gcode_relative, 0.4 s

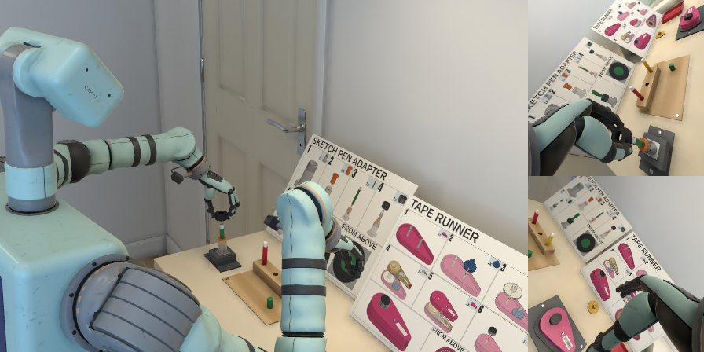R 499 -132 225, 0 0 -100, 100 0 0, 81, tips 13 -10 103, 18 89 104, 3 90 105. L 627 368 134, 0 0 -100, -74 67 0, 24, tips 13 -20 105, 20 -56 105, 5 -57 105. Camera -273 -811 851, 61 69 -38, 75 -66 0

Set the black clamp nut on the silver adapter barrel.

T2 G91 G1 X-1.7 Y-1.0 Z-21.0 A-0.8 B-11.4 C0.0 S9.1
